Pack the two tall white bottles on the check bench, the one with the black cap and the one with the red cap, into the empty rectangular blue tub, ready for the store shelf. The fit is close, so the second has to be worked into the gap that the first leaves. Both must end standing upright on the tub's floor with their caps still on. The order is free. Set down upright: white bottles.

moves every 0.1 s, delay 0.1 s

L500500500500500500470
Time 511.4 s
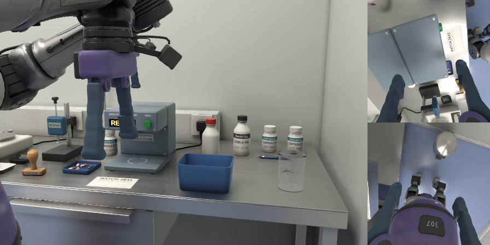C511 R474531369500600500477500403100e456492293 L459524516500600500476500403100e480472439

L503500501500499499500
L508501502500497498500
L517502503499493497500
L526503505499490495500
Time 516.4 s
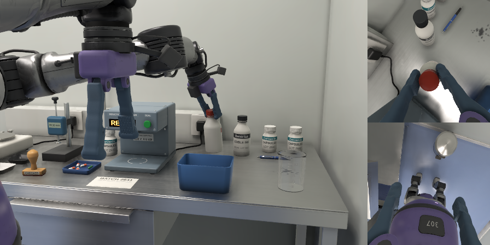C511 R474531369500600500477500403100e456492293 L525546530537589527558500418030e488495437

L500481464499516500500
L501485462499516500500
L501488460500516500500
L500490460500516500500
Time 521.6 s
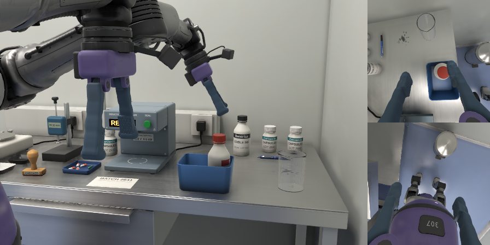C511 R474531369500600500477500403100e456492293 L527533480548588496493500400070e479483405

L514488544501486496500
L514494544501486496500
L515499545501486496500
L514503546501486496500
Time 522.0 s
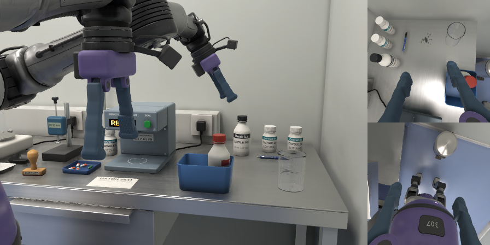C511 R474531369500600500477500403100e456492293 L533528499552585507514500401070e483483418

L514506546501485496500
L514509545502486496500
L514513544502486497500
L513517543502486497500
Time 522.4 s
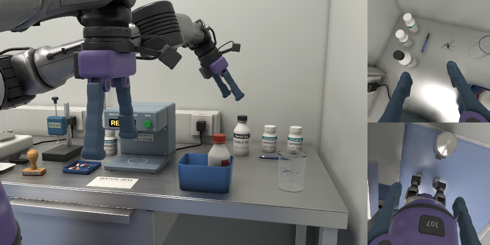C511 R474531369500600500477500403100e456492293 L540530520553582519535500406070e486487433

L512520543502486496500
L511521539502487497500
L510520534502489497500
L508517526502492498500
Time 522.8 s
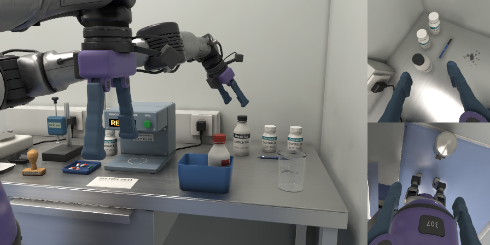C511 R474531369500600500477500403100e456492293 L545538538551580532553500415070e488495446

L505512517502494498500
L503506508
hold
L500500500500500500500
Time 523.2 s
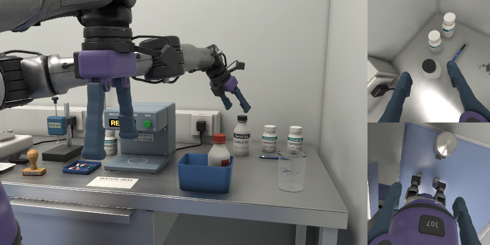C511 R474531369500600500477500403100e456492293 L548543546550578538561500421070e488501452

hold
hold
L502504502
L504508503
L507514506
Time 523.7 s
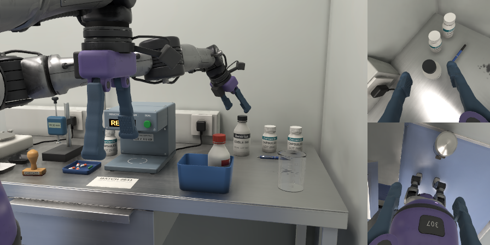C511 R474531369500600500477500403100e456492293 L548544547550578538561500421070e487501453

L511519508
L511520509
L509516507
L506511505
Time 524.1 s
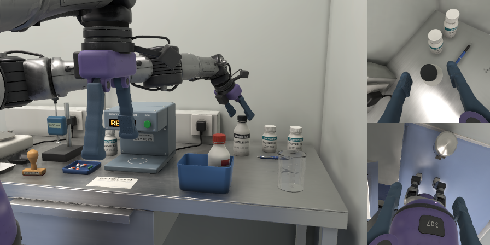C511 R474531369500600500477500403100e456492293 L552551550550578538561500421070e486506458

L504508503
L502505502
hold
hold
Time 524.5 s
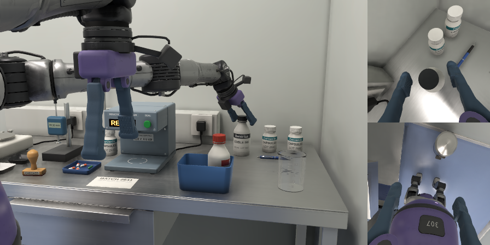C511 R474531369500600500477500403100e456492293 L554555551550578538561500421070e486509462

L500500500500500500460
L500500500500500500460
L500500500500500500460
L500500500500500500460
L500500500500500500476
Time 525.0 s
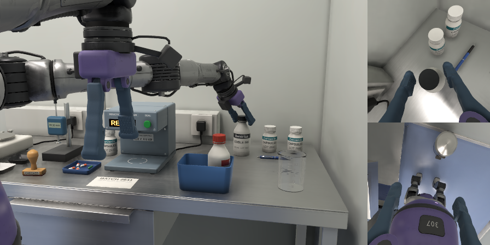C511 R474531369500600500477500403100e456492293 L554555552550578538561500421044e485509462

hold
hold
hold
L500499500
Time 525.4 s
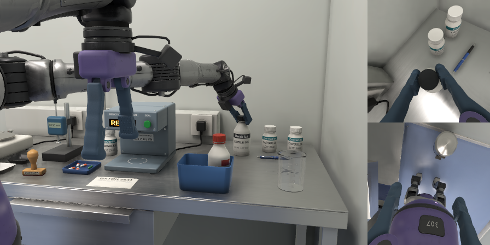C511 R474531369500600500477500403100e456492293 L555555551550578538561500421028e485509462

L499495499
L498488497500501500500
L494478489500503500500
L489470481500505500500
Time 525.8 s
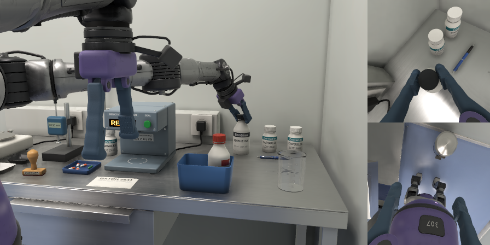C511 R474531369500600500477500403100e456492293 L554553551550578538560500420028e486507461

L484468472500507500500
L479471466500509501500
L476477461500510501500
L474483458500510500500
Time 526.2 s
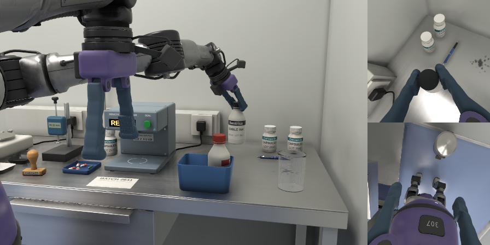C511 R474531369500600500477500403100e456492293 L547540540554578533552500415028e488496447

L473487456500510500500
L473488455499510501500
L473489455499509501500
L473490456500509501500
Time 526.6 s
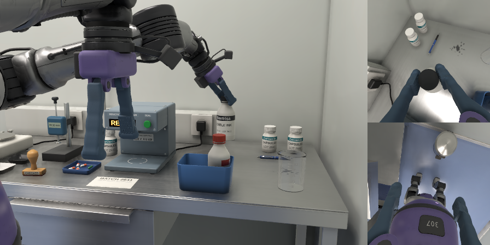C511 R474531369500600500477500403100e456492293 L535534521558577525539500408028e486487429

L473491455500510501500
L473491454499510501500
L474491455499510500500
L475492455500510500500
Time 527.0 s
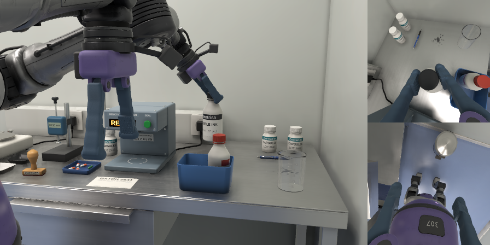C511 R474531369500600500477500403100e456492293 L523530501561578516525500403028e481481413

L477493457500509501500
L481495461499508501500
L487496470499507501500
L492498480500505500500
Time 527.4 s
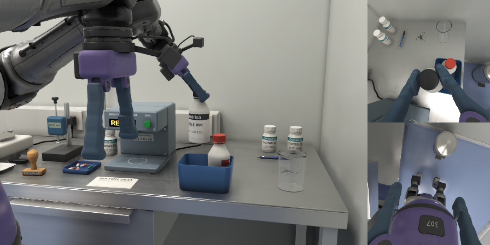C511 R474531369500600500477500403100e456492293 L513527483563578508512500401028e474477399

L496499489
hold
hold
hold
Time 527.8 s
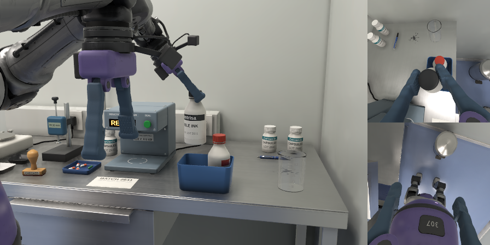C511 R474531369500600500477500403100e456492293 L511526477563577505508500400028e471477395

L500506500
L500514499
L500522499
L501527500
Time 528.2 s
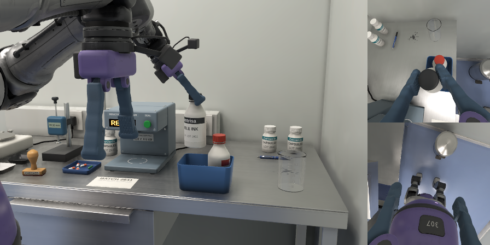C511 R474531369500600500477500403100e456492293 L511529477563577505508500400028e472479395

L501529500
L500530499
L500530499
L500528500
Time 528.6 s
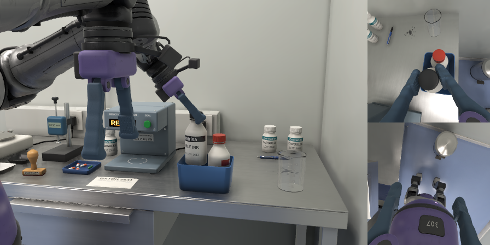C511 R474531369500600500477500403100e456492293 L511542477563577505508500400028e475485395

L500523501
L500517500
L500512499
L500508499
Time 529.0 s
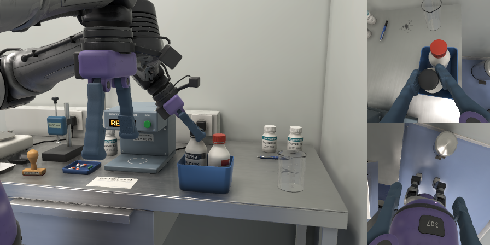C511 R474531369500600500477500403100e456492293 L511552477563577505508500400028e478491396

L500504500
hold
L499501500500500501500
hold
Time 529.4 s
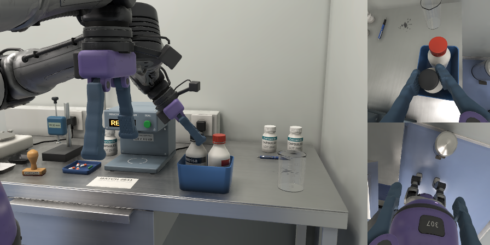C511 R474531369500600500477500403100e456492293 L511554477563577505508500400028e478492397

hold
L500500500
hold
hold
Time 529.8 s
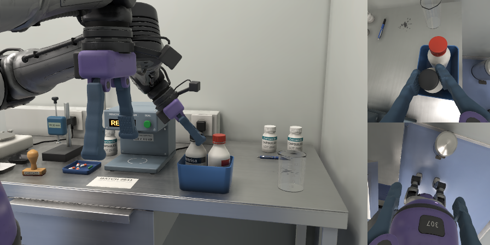C511 R474531369500600500477500403100e456492293 L511554477563578505508500400028e478492396

hold
L500500500500500500532
hold
hold
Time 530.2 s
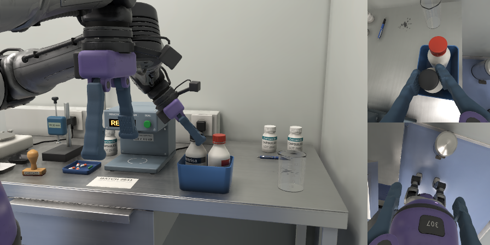C511 R474531369500600500477500403100e456492293 L511554477563578505508500400028e478492396

hold
hold
hold
hold
L499495500
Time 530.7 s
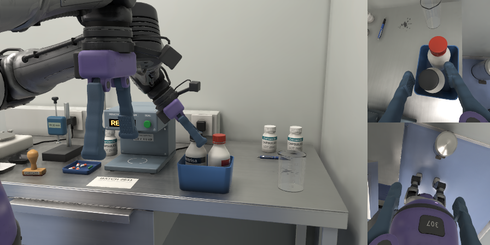C511 R474531369500600500477500403100e456492293 L511554477563578505508500400060e478492396

L498488500
L494477499
L490467499
L484463498
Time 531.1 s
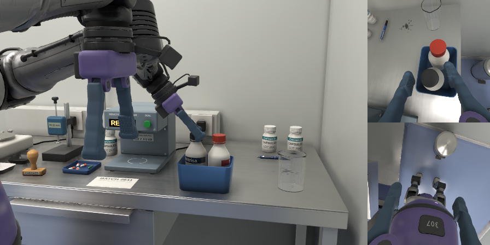C511 R474531369500600500477500403100e456492293 L510549477563578505508500400060e477489396

L478466498
L481474499
L487483499
L493492499
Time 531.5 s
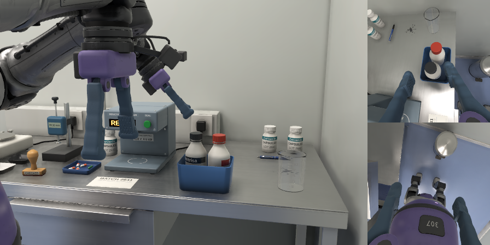C511 R474531369500600500477500403100e456492293 L502534476563578505508500400060e473480394

hold
L500500500
hold
hold
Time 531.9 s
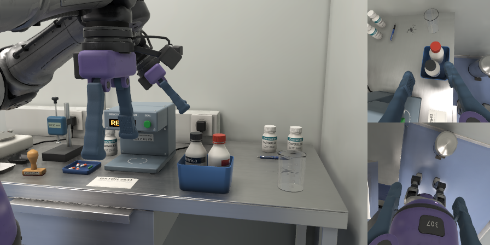C511 R474531369500600500477500403100e456492293 L500532476563578505508500400060e472479394

hold
hold
hold
hold
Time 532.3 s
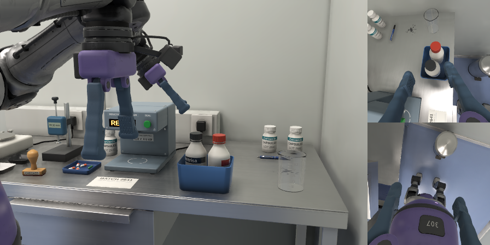C511 R474531369500600500477500403100e456492293 L500532476563578505508500400060e472479394

hold
hold
hold
hold
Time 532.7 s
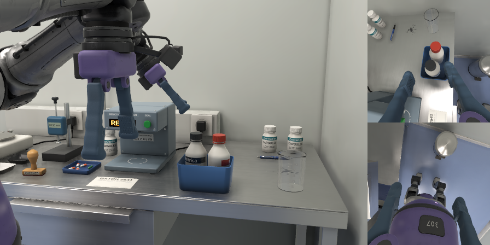C511 R474531369500600500477500403100e456492293 L500532476563578505508500400060e472479394

done
